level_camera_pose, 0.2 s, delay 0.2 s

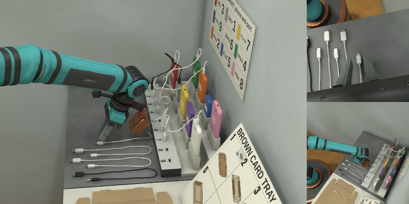R -142 933 1179, -45 89 -9, -19 1 98, 25. Base. Camera 976, 2 56 83, 100 -3 0
R465733545455589491481501598025 B500500500

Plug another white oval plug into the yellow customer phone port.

R465739544454589495490500599025
